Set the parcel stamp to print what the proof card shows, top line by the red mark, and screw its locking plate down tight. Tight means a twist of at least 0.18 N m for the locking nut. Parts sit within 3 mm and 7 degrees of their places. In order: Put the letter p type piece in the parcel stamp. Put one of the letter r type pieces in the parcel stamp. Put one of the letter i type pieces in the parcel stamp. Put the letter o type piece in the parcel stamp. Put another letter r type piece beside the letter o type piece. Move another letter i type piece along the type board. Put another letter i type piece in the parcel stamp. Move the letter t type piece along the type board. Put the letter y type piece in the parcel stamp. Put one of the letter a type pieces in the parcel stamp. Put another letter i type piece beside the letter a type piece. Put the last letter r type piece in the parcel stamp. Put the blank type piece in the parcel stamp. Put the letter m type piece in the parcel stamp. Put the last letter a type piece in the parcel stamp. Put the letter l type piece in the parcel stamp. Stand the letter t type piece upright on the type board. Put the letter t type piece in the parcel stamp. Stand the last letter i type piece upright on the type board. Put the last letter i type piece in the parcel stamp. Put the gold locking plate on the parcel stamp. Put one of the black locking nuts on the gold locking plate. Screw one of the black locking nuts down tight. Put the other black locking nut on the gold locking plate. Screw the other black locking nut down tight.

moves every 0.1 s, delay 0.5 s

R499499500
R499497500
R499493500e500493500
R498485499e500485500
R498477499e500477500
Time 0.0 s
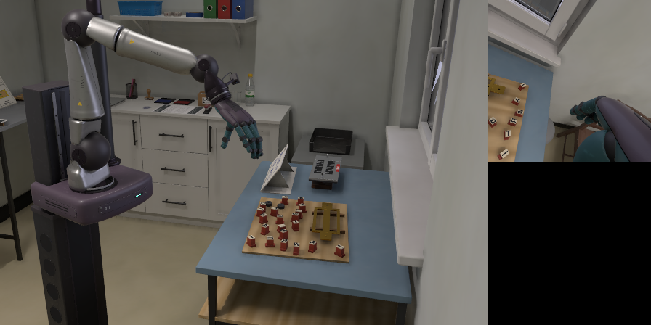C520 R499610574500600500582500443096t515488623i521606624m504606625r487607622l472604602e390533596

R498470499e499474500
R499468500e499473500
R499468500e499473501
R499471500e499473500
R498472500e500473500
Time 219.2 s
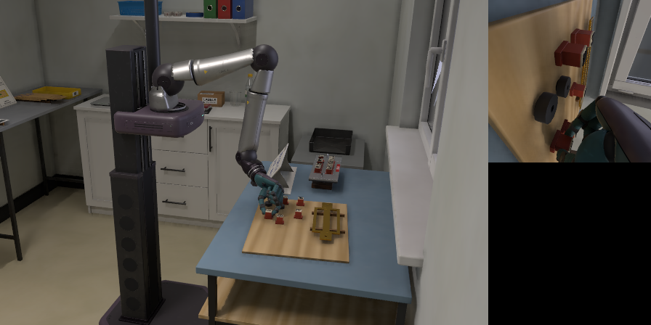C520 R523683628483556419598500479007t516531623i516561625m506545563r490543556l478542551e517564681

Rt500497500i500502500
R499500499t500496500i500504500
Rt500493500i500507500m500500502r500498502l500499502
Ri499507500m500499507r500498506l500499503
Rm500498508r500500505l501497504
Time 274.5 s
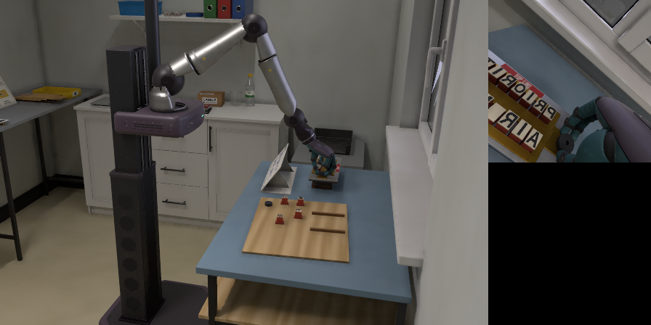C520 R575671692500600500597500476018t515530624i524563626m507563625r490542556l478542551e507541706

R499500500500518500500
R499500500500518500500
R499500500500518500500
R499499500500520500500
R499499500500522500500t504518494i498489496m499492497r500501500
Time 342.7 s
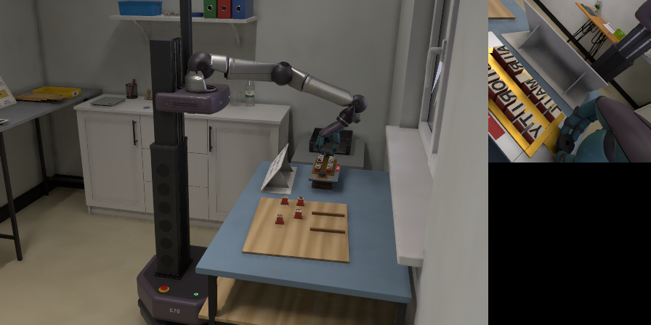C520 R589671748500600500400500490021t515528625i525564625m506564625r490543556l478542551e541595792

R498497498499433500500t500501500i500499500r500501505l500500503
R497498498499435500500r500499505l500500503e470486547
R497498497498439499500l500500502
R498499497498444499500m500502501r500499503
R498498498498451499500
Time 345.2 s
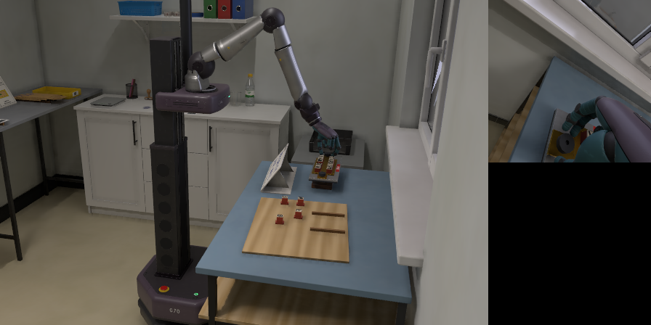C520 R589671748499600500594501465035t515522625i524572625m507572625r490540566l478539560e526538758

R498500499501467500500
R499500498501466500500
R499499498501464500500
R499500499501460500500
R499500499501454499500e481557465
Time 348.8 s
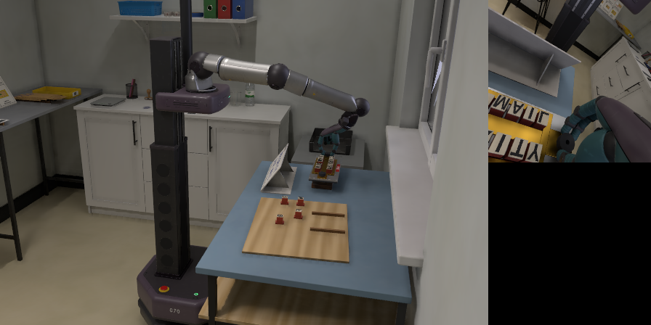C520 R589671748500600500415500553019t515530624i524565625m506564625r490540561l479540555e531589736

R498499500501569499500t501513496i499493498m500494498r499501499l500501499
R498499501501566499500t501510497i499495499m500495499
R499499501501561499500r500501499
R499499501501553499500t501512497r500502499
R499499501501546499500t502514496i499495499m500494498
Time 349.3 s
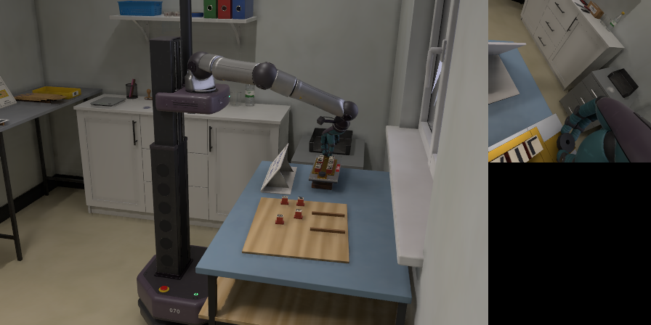C520 R589671747500600499489501599019t515531624i524565625m506564624r490541557l479541552e513582713

R499499501500540499500t502516495i499494498m500493497
R499499501500535499500t503517495i499493498
R499499500500532500500
R500499500500530500500
R500499500499528500500
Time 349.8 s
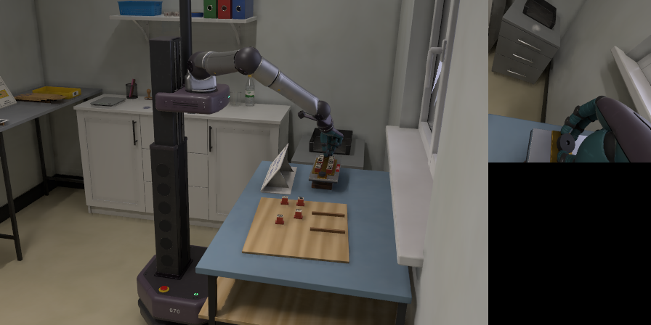C520 R589671748499600500566501575019t514530624i524564625m506564625r490542556l478542551e503568708

R500499501499528500500
R500499501499527500500
R500499500499528500500
R500499500499528500500
R500499500499528500500
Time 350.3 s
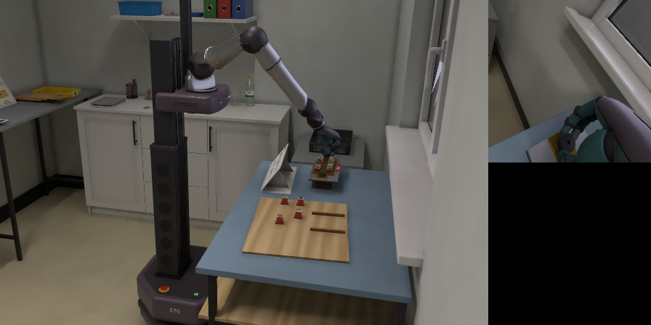C520 R588671748500600501596500526018t513531624i524564625m506564625r490543556l478542551e512548723

R500499500499527500500
R500499500499526500500
R499499500499524500500
R499499500499522500500t504513496i499494498m500494498
R499499500500518500500t504515495i499493498m500493497
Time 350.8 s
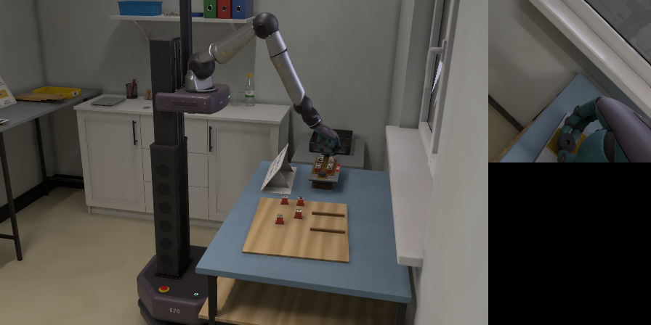C520 R588671748500600501599500485018t514531624i524564625m506564625r490543556l478542551e522540747

R499499500500516500500t503511497i499495499m500495498
R499499500500513501500
R499499500499512500500
R499500500499512500500t502512497
R499500500500512500500t502511497
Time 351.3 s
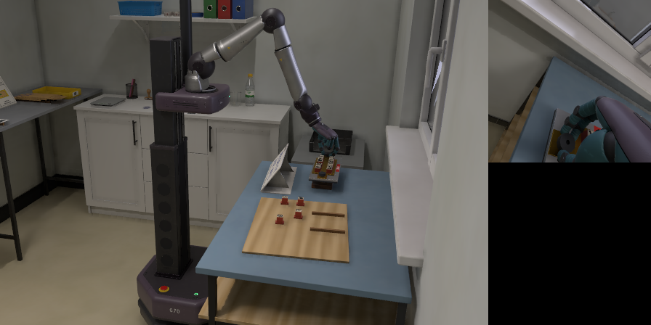C520 R588671748500600500587500451019t515531624i524564625m506564625r490543556l478542551e529539771

R498501499500512501500
R498500499500511501500t502512497
R499499500500511500500t502514496i498493498m500494498
R499499500500512499500t502515496i498492498m500493498
R500499500500512499500t502516495i498492497
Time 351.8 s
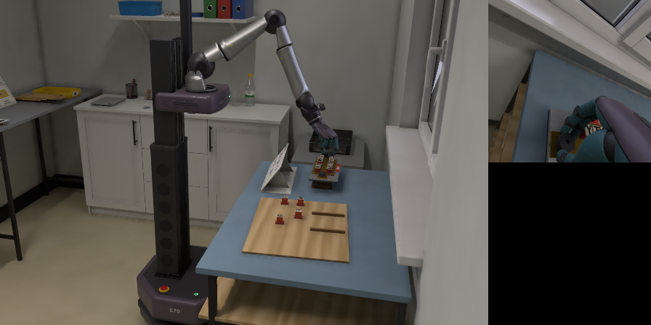C520 R588671748500600500576500435019t515531624i524565625m506564625r490543556l478542551e530543789

R499499500499513500500t502513496i499493498m500494498
R499499499499514500500t502511497i499494498
R499499499500516500500t503511497
R499499499500520500500m500495498
R499499500500525500500
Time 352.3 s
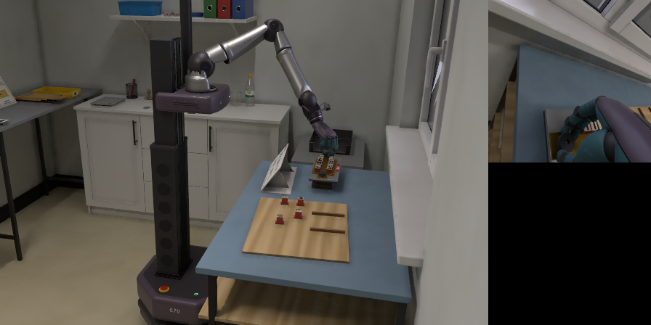C520 R589671748500600501563501423019t515531624i524565625m506564625r490543556l478542551e529558816

R499499500499532500500i499495499e490559517
R499499500500539500500
R500499499500544500500t503512496i499493498m500493498
R500499499500547500500t503514496i498492497m500492497e512532481
R499499499500550500500t503515495i498491497m499491497
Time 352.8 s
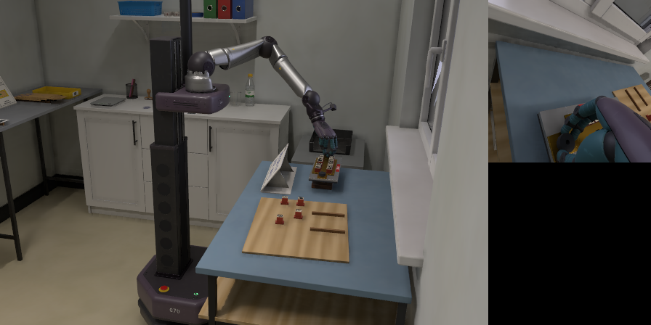C520 R589671748500600501543501410019t515531624i524564625m506565625r490543556l478542551e524579832

R499499499500551500500
R499499499500553500500
R499499499501553500500t502515495m500492497e529503447
R499499499501553500500
R499499499501553500500
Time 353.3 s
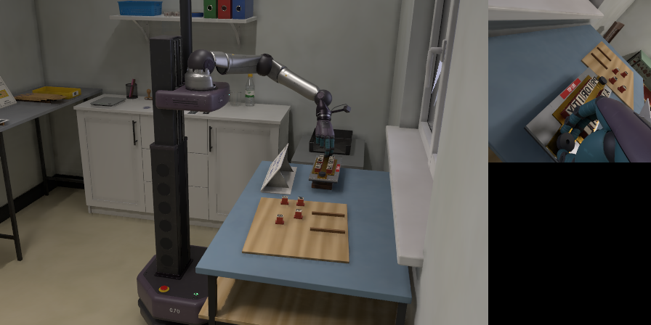C520 R589671748500600500486500401019t515531624i524565625m506565625r490543556l478542551e525596829

R499499499501553501500
R499498499501553500500t501512497i499492498m500494498
R498498499501542500500t500509497i499493498m500495498
R498498499501525500500
Rt500510497
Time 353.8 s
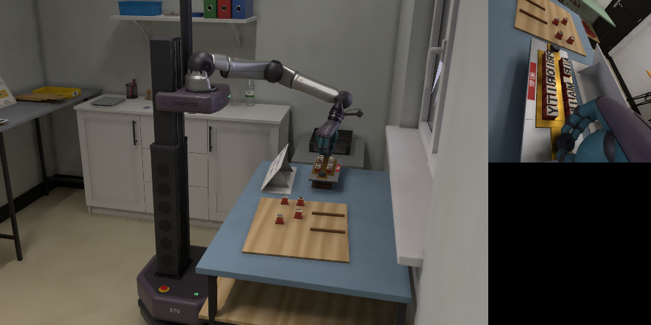C520 R589671748501600500420500439018t516532624i523565625m506564625r490543556l478542551e536597808

Ri499494498
Ri499495499
Rt501513496i499494498
Rt501510498i499495499m500496499
Rt500503500i500498500m500499500
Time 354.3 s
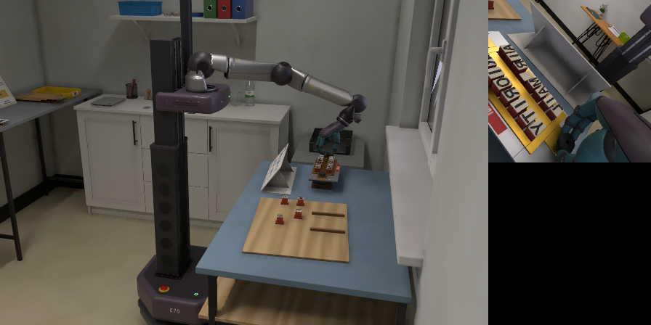C520 R589671748500600500400500495019t515530624i524565625m506564625r490543556l478542551e541595790

R498498500500496500500t500498500i500501500m500501500
R498498500500477500500t500496500i500503500m500503500e495506526
R498498500500457499500t500494500i500506500m500506500
R499498501500443499500t500494500i500507500m500507500r500499502l500500503
R498498500499438500500i500503500m500505500r500498506l500499504e475505571
R498498499499437500500m500502500r500498504l501498506
R498498498498437500500r500497504l500499503e468503563
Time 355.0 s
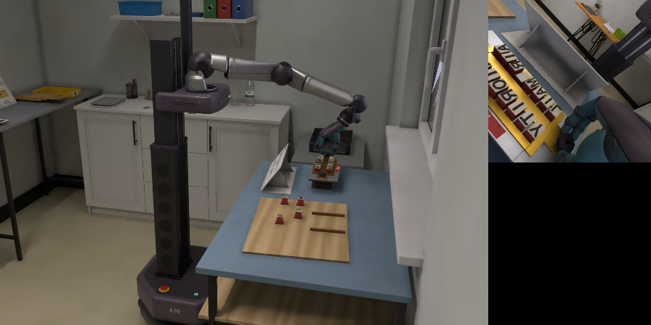C520 R589671748500600500400500493022t515529624i524566625m506565625r490543556l478542551e541596792

R498498498498437500500r500498503
R498498499498438500500i500501500m501500500r500499503l500500502e470491547
R497498498498440500500
R497499497499444499500r500500502
R497499498499451499500r500501502e496453507
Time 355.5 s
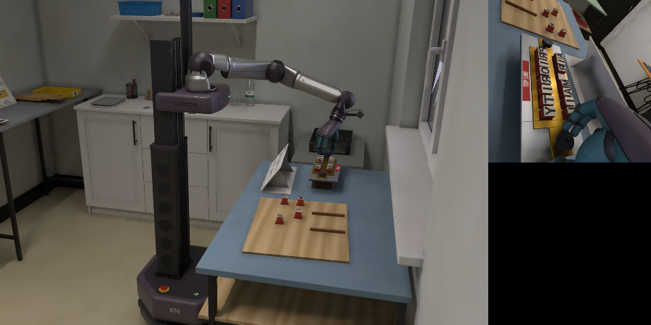C520 R589671749501600502430502429034t515522624i524571625m506572625r490541560l478541555e533597815

R498498499499458499500l501499501
R501499500499467499500
R501501499499474499500m501504501
R498500498500480499500
R497499498500483500500
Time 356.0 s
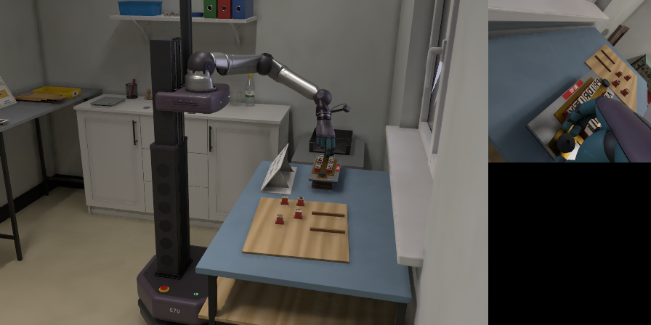C520 R589671748500600501512502401035t515522624i524572625m506572625r490539564l478540558e523590833

R497500499500486500500
R498500499500486500500e510439412
R499498499500487500500m500499500e505446402
R501496500500486499500
R502496501500486499500
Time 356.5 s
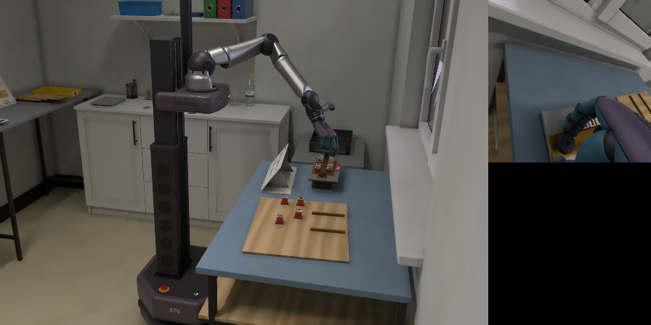C520 R589671748500600500559500419035t515522624i524572625m507572625r490540566l479539559e528561820

R500497502500485499500
R499498501501484500500
R499499499501483500500
R499499499501481500500
R499499499501478499500
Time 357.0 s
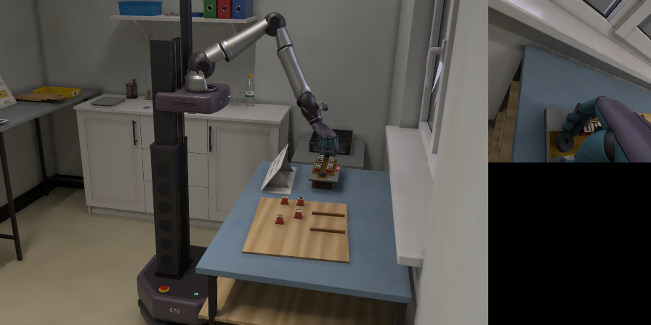C520 R588671747500600500573500431035t515522624i524572625m507572625r490540566l479539559e530543791

R499499500501474499500
R499499499501470499500
R499500499501468500500
R499499499500467500500
R499500499500467500500
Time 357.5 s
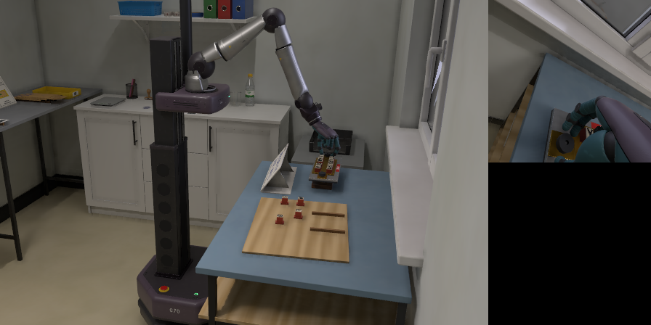C520 R589671748499600500589500454035t515522624i524572625m507571625r490540566l479539559e527538764

R499500499500467499500
R499500499501467500500
R499499499501466500500
R499499499501464500500
R499500498501462500500e474548455
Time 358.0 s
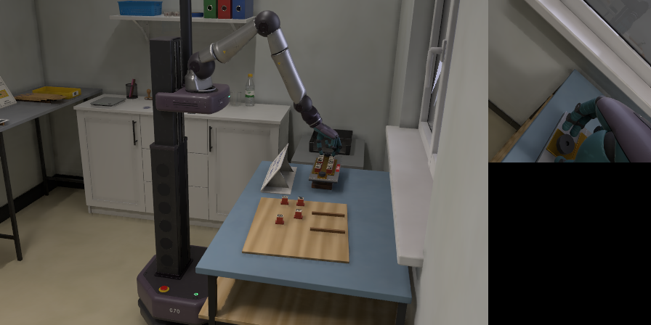C520 R589671748500600500600500496035t515522624i524572625m507571625r490540566l479539559e518542737

R499500498501456500500
R499500499501450500500
R499500500501442500500
R499500500501435500500
R499500501501431500500
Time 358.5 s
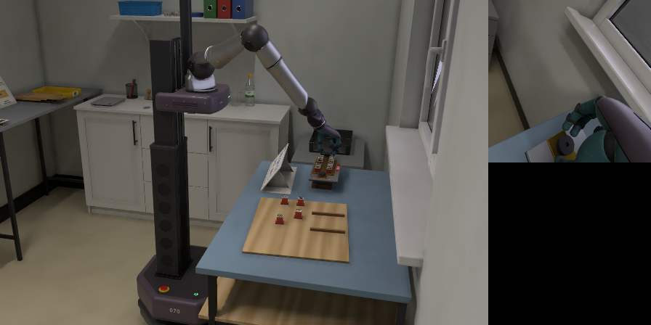C520 R589670748500600499591500540035t515522624i524572625m507571625r490540566l479539559e508553717

R499500502501429501500
R498500503500429501500
R499500504500429501500
R499499503499428501500
R499498504499432501500
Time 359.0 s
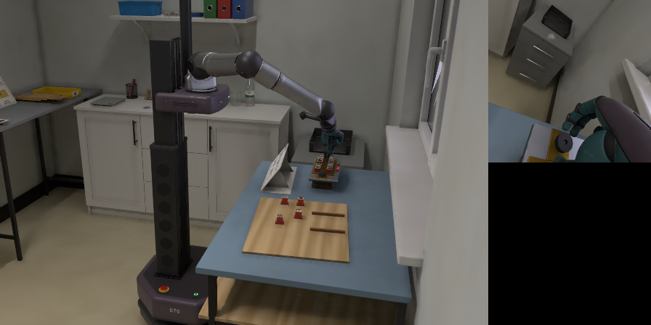C520 R589670747501600499529500596035t515522624i524572625m507571625r490540566l479539559e509579710

R499498504499452501500
R499498503499474501500
R498499501499491501500
hold
hold
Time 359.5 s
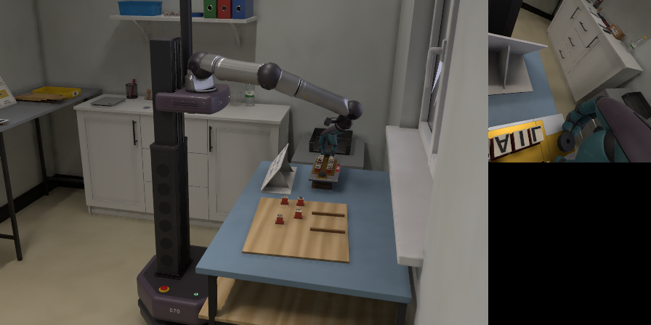C520 R589671747502600500431501573034t515522624i524572625m507571625r490540566l479539559e530588733

hold
R499499500500500500500
R499499500t500505500i500495500m500494500
Rt500511500i500489500m500488500
R499500501t500511500i500489500m500488500
